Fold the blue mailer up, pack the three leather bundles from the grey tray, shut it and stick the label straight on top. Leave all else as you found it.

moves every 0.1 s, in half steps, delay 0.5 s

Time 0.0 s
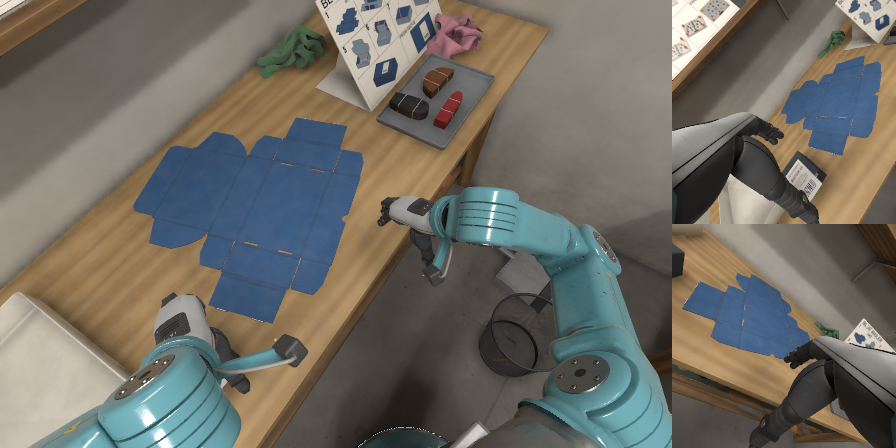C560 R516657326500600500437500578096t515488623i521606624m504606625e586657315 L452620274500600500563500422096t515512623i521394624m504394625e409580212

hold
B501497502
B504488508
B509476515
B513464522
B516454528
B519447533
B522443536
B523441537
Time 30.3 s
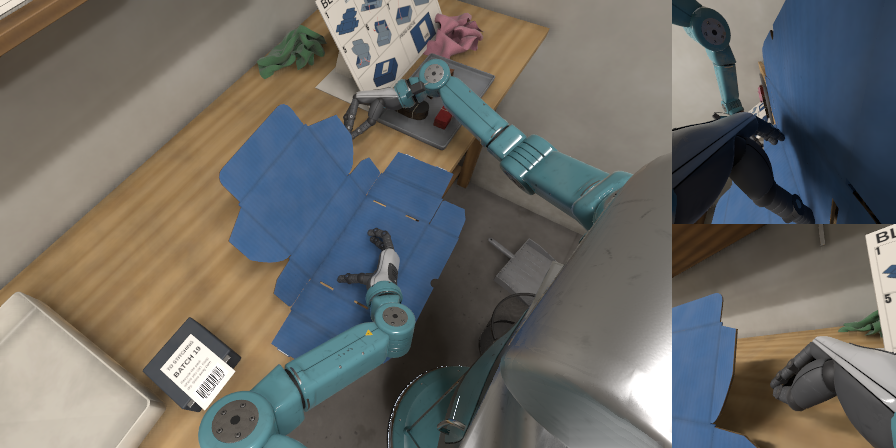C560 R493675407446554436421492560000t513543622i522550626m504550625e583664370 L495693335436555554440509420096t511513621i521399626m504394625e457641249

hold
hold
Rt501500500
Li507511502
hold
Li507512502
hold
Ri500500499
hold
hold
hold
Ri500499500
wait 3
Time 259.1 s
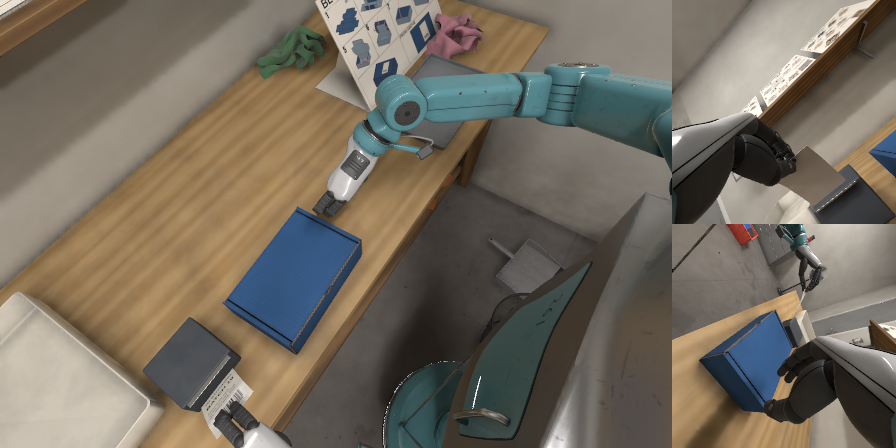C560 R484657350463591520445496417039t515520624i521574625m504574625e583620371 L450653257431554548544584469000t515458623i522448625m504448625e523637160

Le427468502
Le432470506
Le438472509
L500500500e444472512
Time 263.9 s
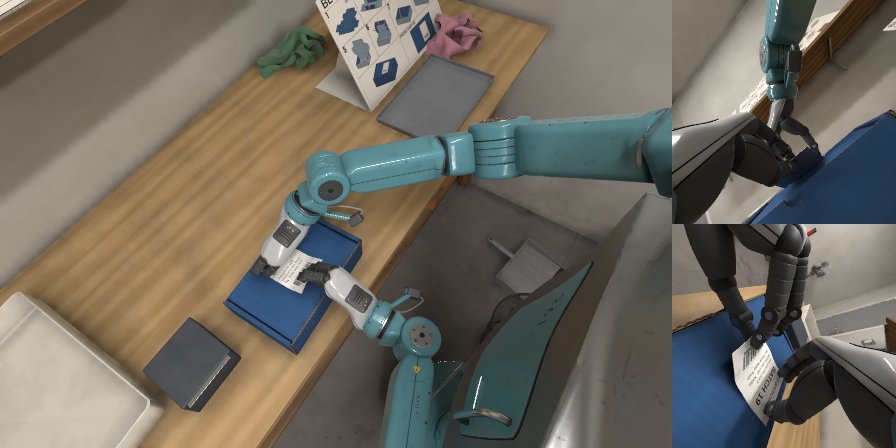C560 R454673328462590521445496417039t514519624i521572625m504574625e553627351 L473670317426550545543586474000t515458623i522449624m501449624e503652219

Lt500502500i500498500
Ri502505501 Lt500506500i500494500m500493500
Lt500508500i500493500m501492500
Rt503501500 Lt500509501i500494501
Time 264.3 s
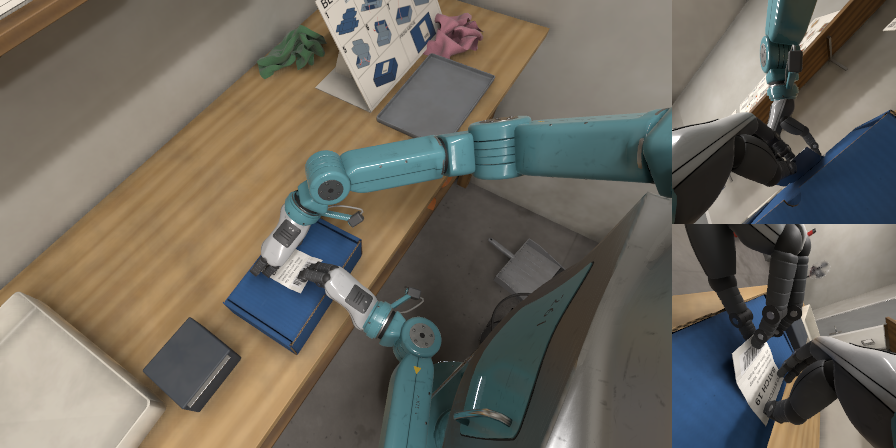C560 R454673328462590520445495417039t514519624i521572625m504574625e553627351 L473670317426550545543586474000t515460624i522448625m502448625e503652219

Rt503501500 Lt499507501i499496501m502497501
Ri501506500 Lt499505501
Lm502500500
Lt499501500
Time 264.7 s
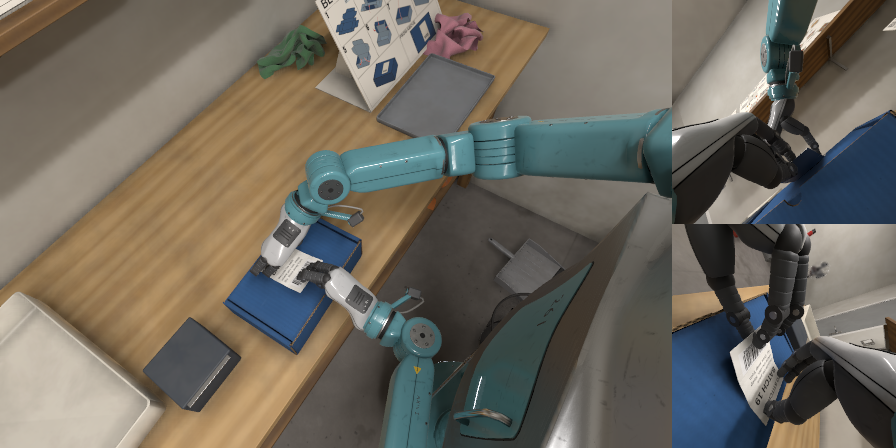C560 R454673328462590520445495417039t514520624i521572625m504574625e553627351 L473670317426550545543586474006t516464624i522444624m501443625e503652219

Ri501505501 Lt499500500
Lt499499500
L502500498t499501499i500497500m500497500
L518498488
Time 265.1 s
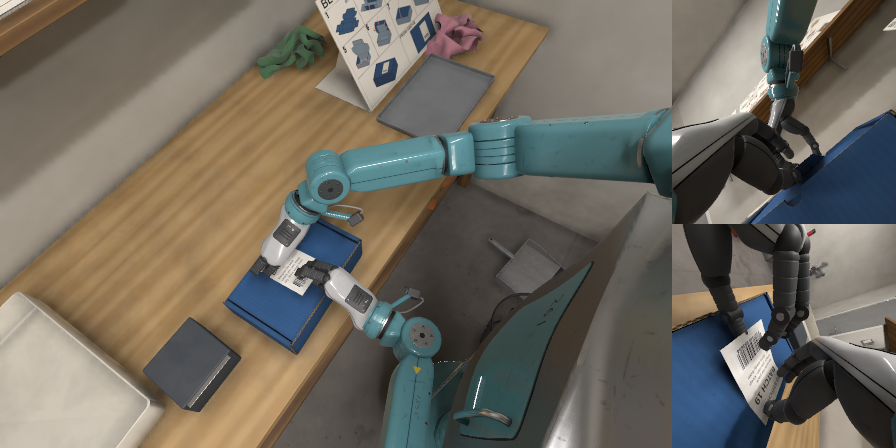C560 R454673328462590520445495417039t515520624i521573625m504574625e553627351 L473670317426550545543586474019t515472625i521439625m503438626e503652219

L534498475t500499500
L538498459
L530498448e502504456
Ri500506501 L498496433
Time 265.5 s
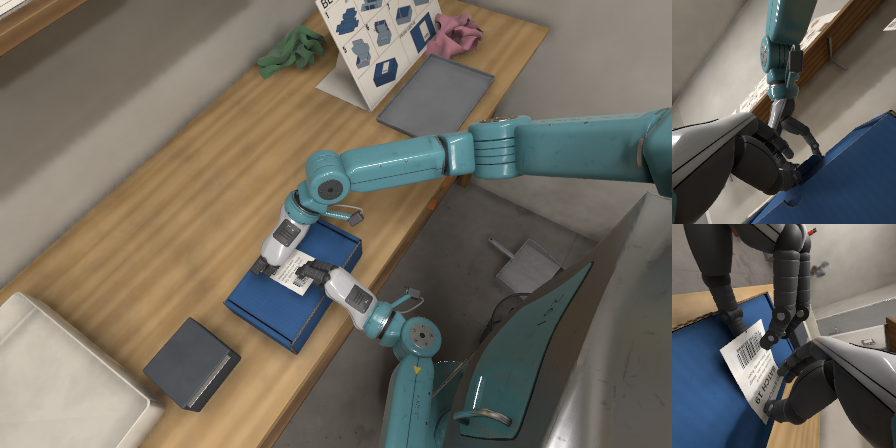C560 R454673328462590520445496417039t515520624i521573625m504574625e553627351 L473670317426550545543586474019t515472625i521439625m504439625e503652218

Rt504500501 L468492429
L469494451
Ri501505501 Lt500499500
R502516500i501504501 L498502500
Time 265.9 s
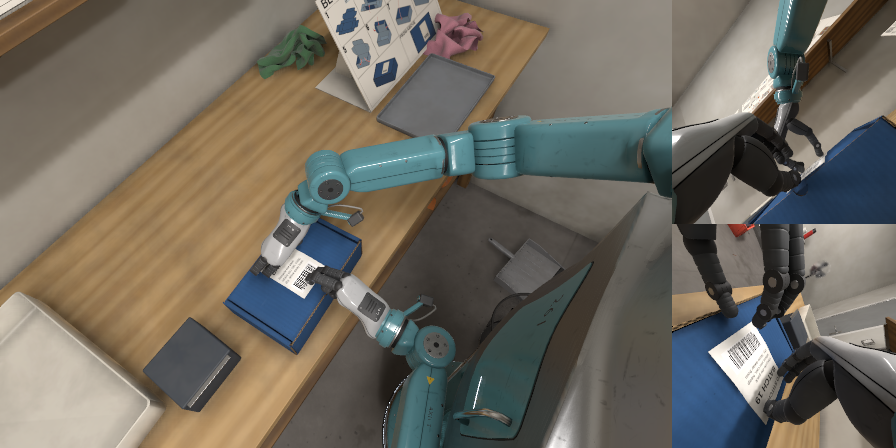C560 R454673328462590520445495417039t515520624i521573625m504574625e553627351 L480670310426551545543586474021t515472624i521436625m504436625e506653211

Rt504500500
Ri501503501
hold
R502510500i501503501 L488494484498506498500t500506500i500495500m500495500
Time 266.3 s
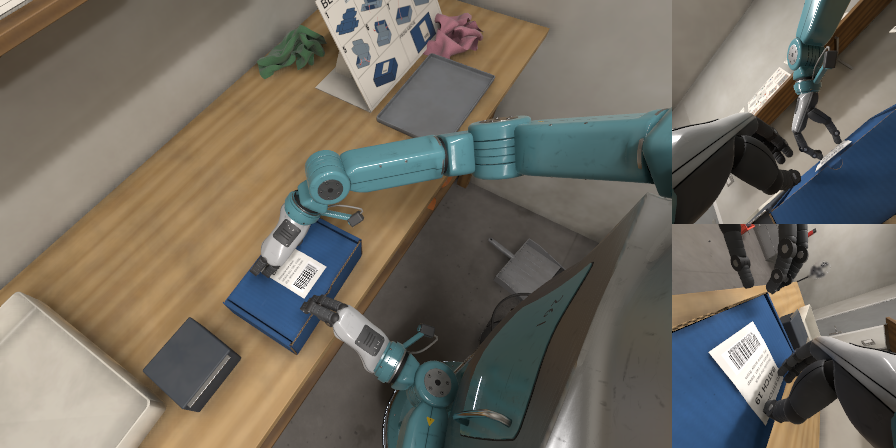C560 R454673328462590521445496417040t515520625i521575625m504574625e553627351 L476669298426551545543586474020t515471625i521436625m504436625e501651201

R502498500 L468480453495520493500t500511500i500489500m500489500
R507486497i501502500 L454470427491530491500t500516500i500484500m500484500
R516480488 L451464418490534488500t500518500i500482500m500483500e412416382
R524486485t498500500i500497499 L455462421490534488500t500518500i500482500m500482500e417396389
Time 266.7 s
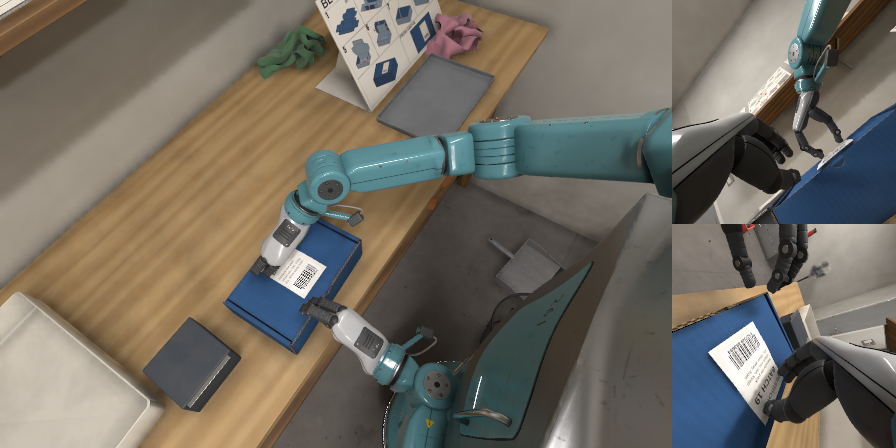C560 R454673328462590520445496417040t515519625i521575626m504574625e553627351 L476669299426550545543586474020t515470625i521436625m504436625e502651201

R531506482t497500500i499497499 L455464423490534488500t500518500i500482500m500482500e430380397
R524520485 L462472438491526491500t501515500i500484500m500482500e452398424
R513530492 L481486467t501515498i500489499m500485500
R503526496 L495498493i500492498
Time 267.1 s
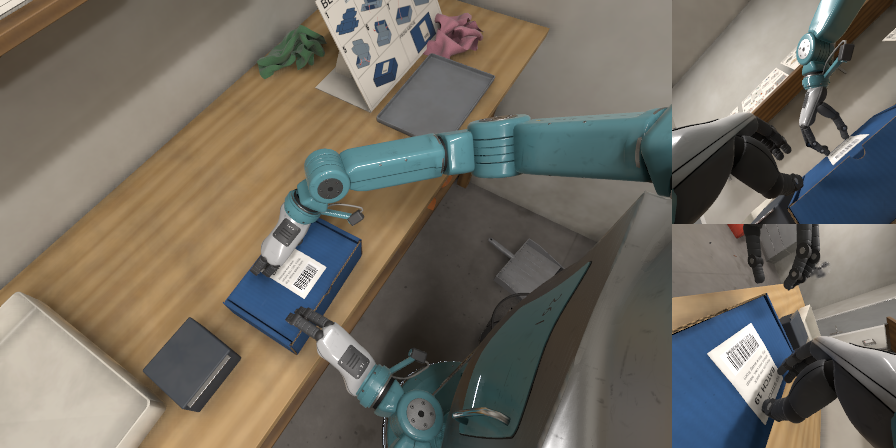C560 R455671327463591520445496417041t518520625i522577626m504574625e554627352 L470664288437556553543583463045t515483625i521423625m504423625e488640181

hold
R500506502
R500486502i501500500
R513480494 Lt500501500
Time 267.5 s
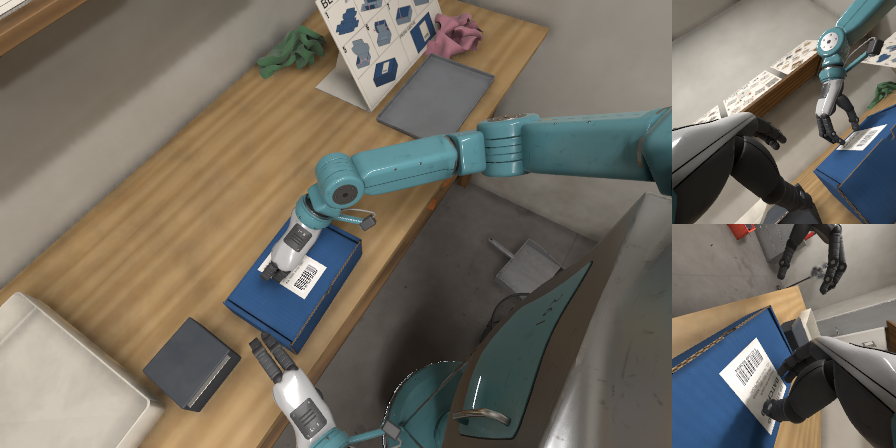C560 R460673324463591521445496417040t516520625i521574625m504574625e558629353 L462658274453565560540576449090t515505625i521399626m504400625e478621165

R535490479
R542514474
R524528485
R505526497
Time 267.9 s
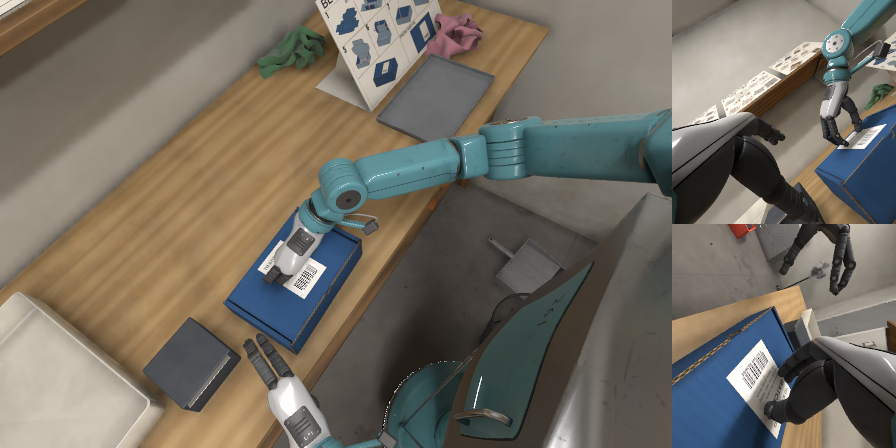C560 R460673324463591521445496417040t514519625i520574625m504574625e558629353 L462658274453564560540576449096t515512623i521398626m504394625e478621165

R500518502
R502506502
R501486504
R511478495t502501500i501501501
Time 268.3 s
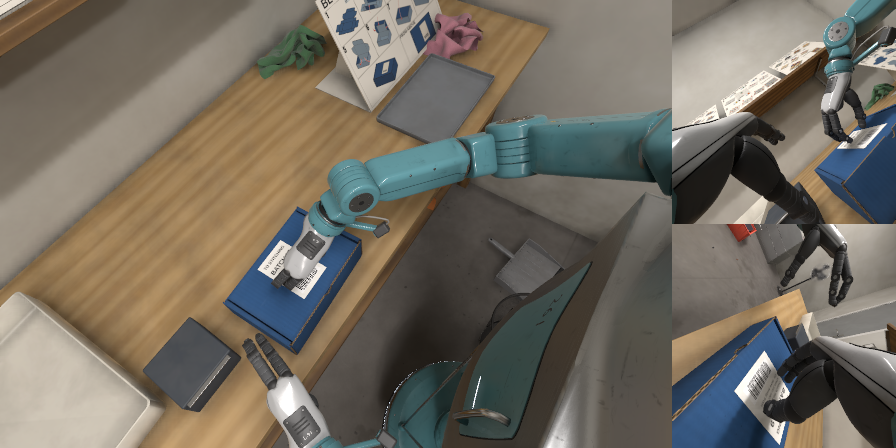C560 R466673320463590521445496417039t515520625i521574625m504574625e563631354 L462658274453564560539577449096t515513623i521398626m504394625e478621166

R531488478
R538512475t500500499
R522530487i500499500
R505528497t499500500
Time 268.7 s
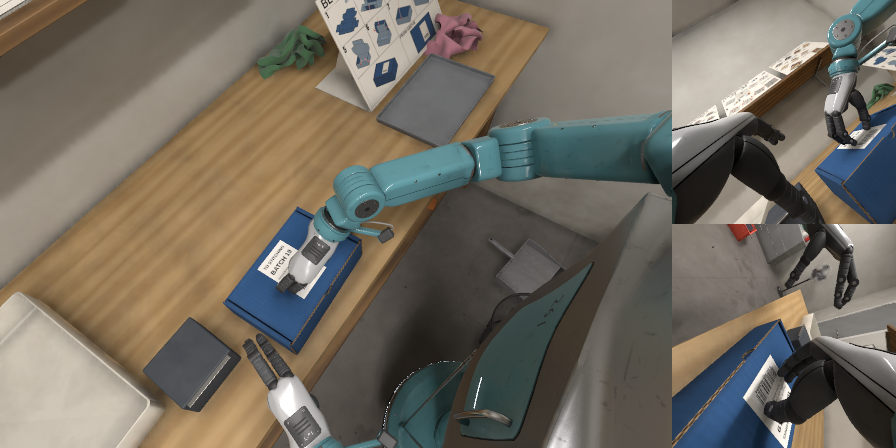C560 R467674320463590521445496417039t514520625i521574625m504574625e563631354 L462658274453564560540576449096t515513623i521398626m504394625e478621166

R500518500
R500506502
R499484504i501502500
R500462502t501500500
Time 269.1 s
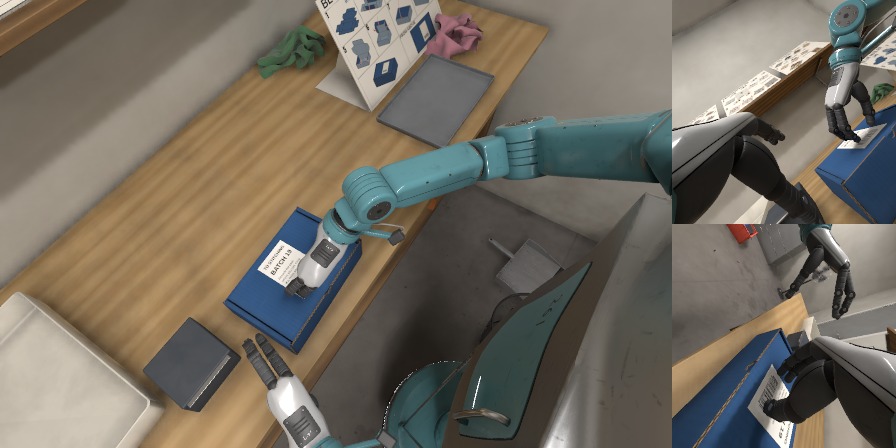C560 R472673317463591521445496417039t516520624i521574626m504574625e568633354 L462658274453564560540577449096t515513623i521398626m504394625e478621166

R502442498i500501500
R504450499
R502474500
Ri500499500
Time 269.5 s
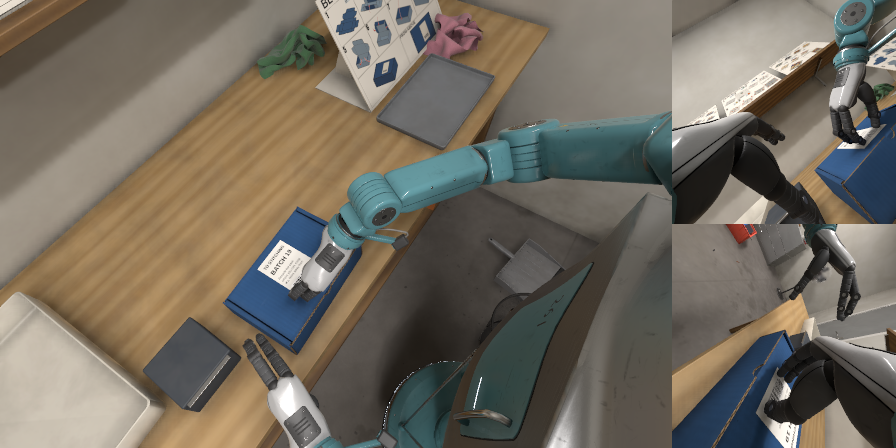C560 R472674316463591520445496417038t514520624i521573626m504574625e568633354 L462658274453564560540577449096t515513623i521398626m504394625e478621166

L500500500
hold
hold
hold
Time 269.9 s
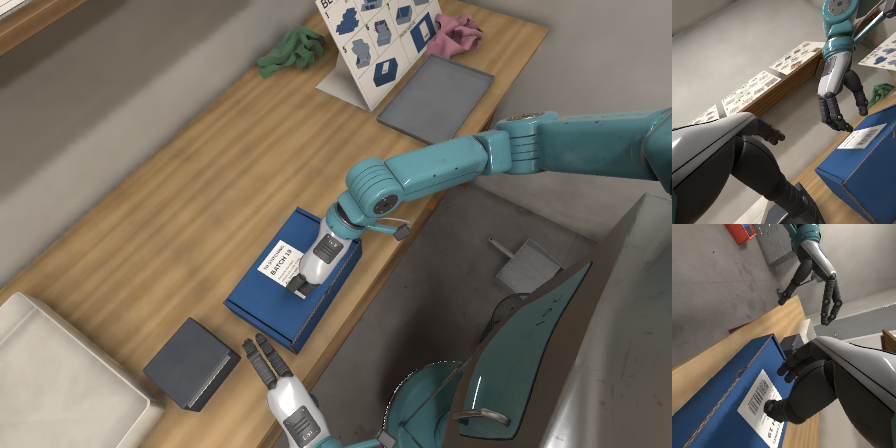C560 R473664316463591520445496417039t515520624i521574626m504574625e566630357 L462658274453564560540577449096t515513623i521398626m504394625e478621166

R498500498
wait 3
R517488521t500494500i500506500m500506500
R534476541t500488500i500511500m500511500
R545472553t500484500i500516500m500516500
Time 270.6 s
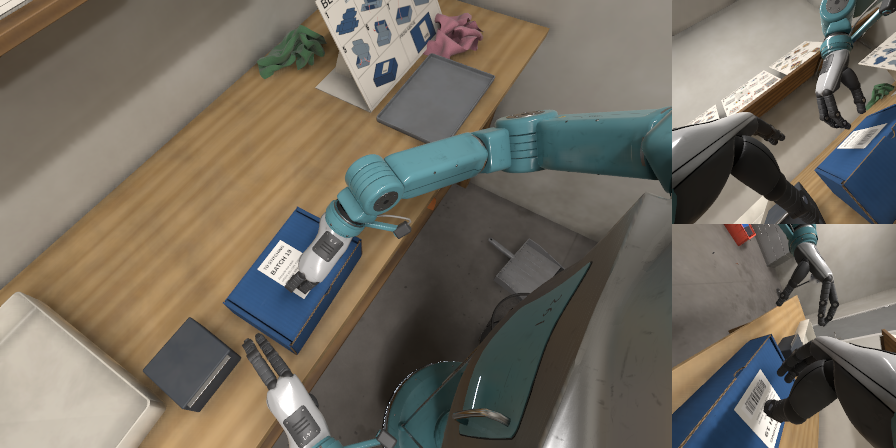C560 R473664316463591520445496417039t515520624i521574626m504574625e566630356 L462658274453564560540576449096t515513623i521398626m504394625e478621166

R545474551t500482500i500517500m500517500
R545476551500498500500t500482500i500518500m500518500
R547478551t500484499i500515499m500517500
R549482550t500489498i500509498
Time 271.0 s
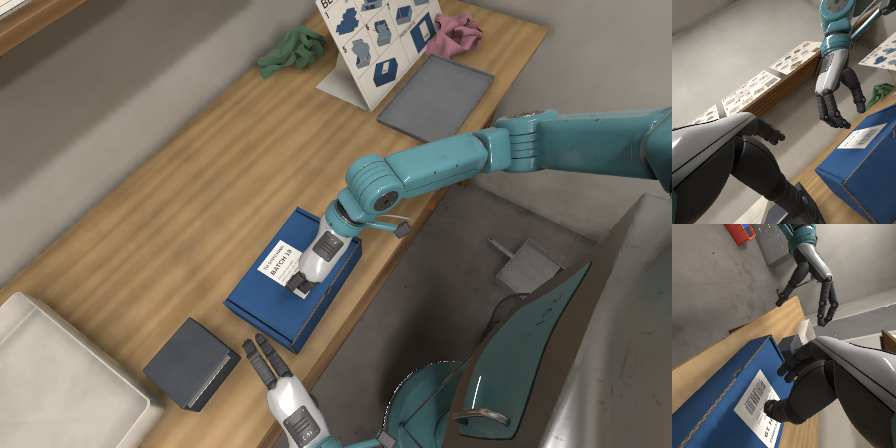C560 R475662319463591521445496417044t515518624i521577626m504577625e570629360 L462658274453564560540576449096t515513623i521398626m504394625e478621166

R552484548
R552486548
R552488548
R552488548
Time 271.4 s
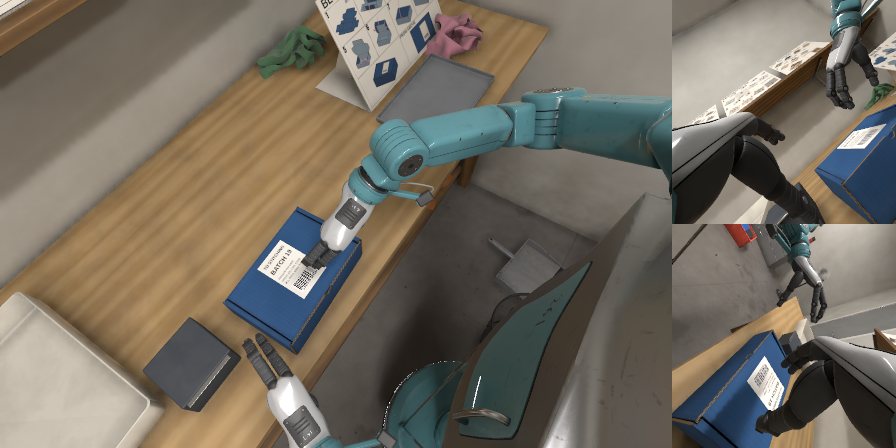C560 R484657330462590520445496416089t515495625i521600626m504598626e581624367 L462658274453564561540577449096t515513623i521398626m504394625e478621165

R554490548
R556492548
R552494544
R532496527
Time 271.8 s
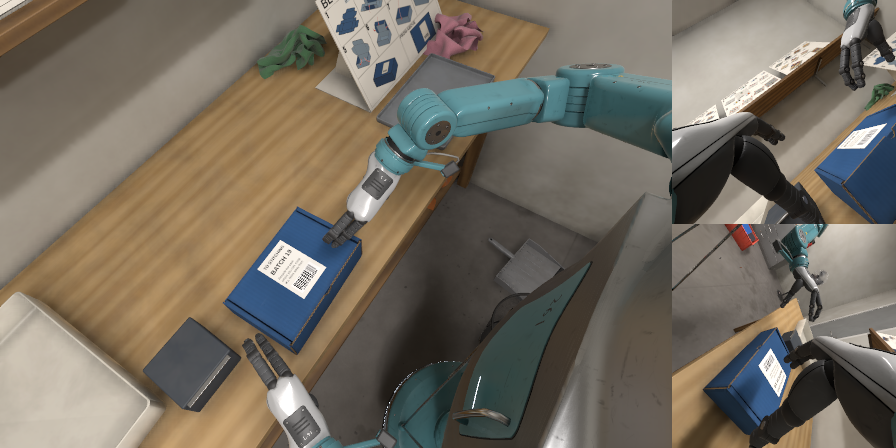C560 R495653340462590520445496416096t515488623i521605624m504607625e594618372 L462658274453564561540577449096t515513623i521398626m504394625e478621165

hold
hold
hold
hold
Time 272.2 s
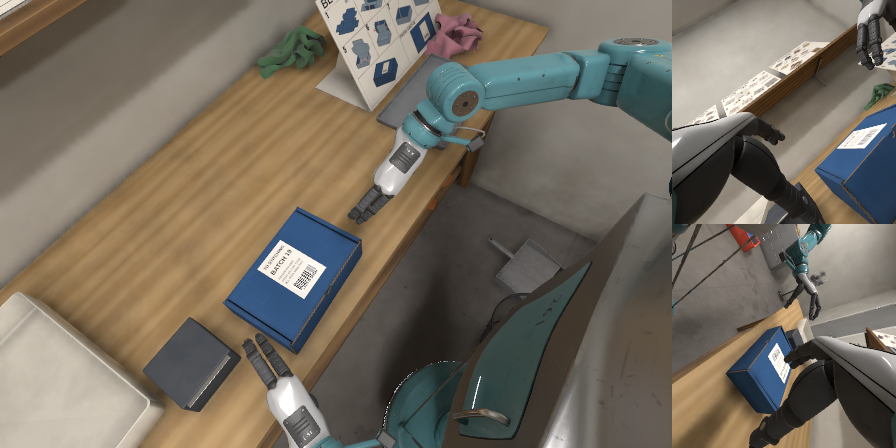C560 R507651350462590520446496416096t515487623i521605624m504607625e607610375 L462658274453564561540577449096t515513623i521398626m504394625e478621165

hold
hold
hold
hold
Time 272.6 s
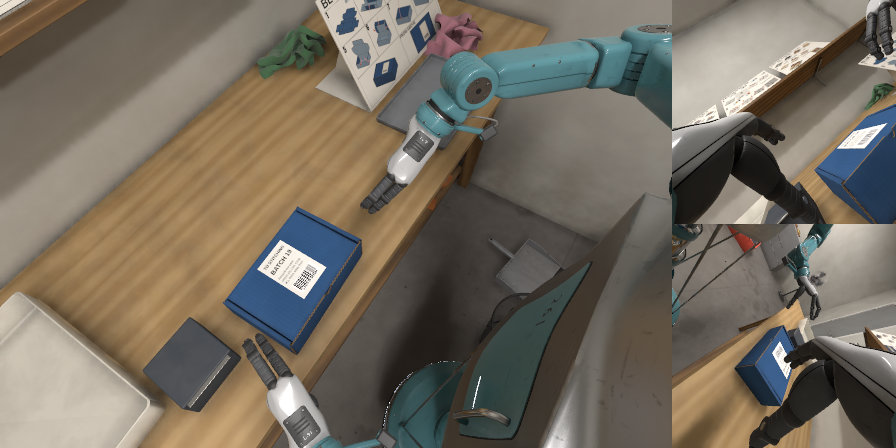C560 R509651352462590520446496416096t515487623i521605624m504607625e608609375 L462658274453564560540576449096t515513623i521398626m504394625e478621166

hold
hold
hold
hold
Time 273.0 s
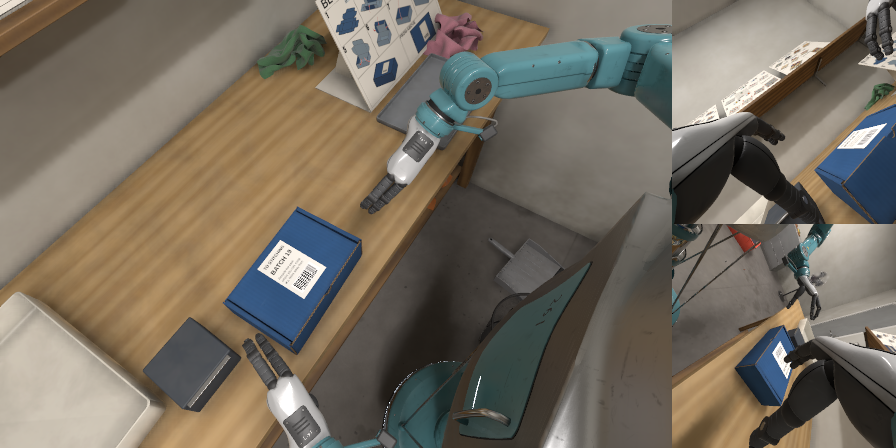C560 R509651352463590520445496416096t515487623i521605624m504607625e608609375 L462658274453564560540576449096t515513623i521398626m504394625e478621166

hold
hold
hold
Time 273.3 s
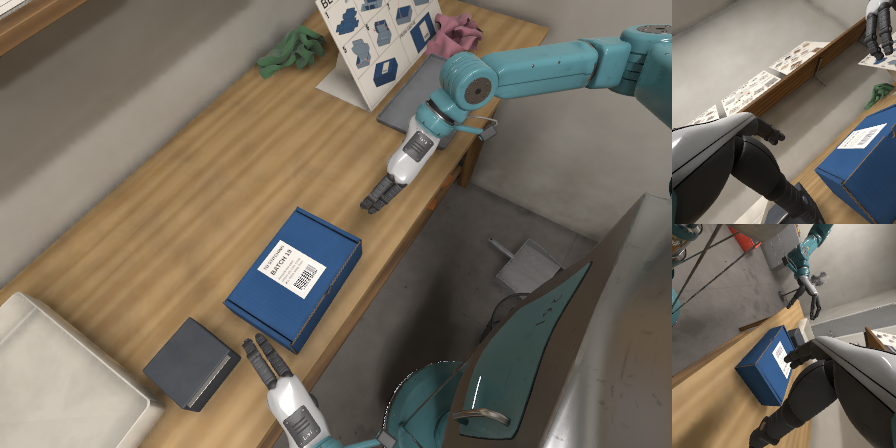C560 R509651352463590520445496416096t515487623i521605624m504607625e608609375 L462658274453564560540576449096t515513623i521398626m504394625e478621166

hold
hold
hold
hold
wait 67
done
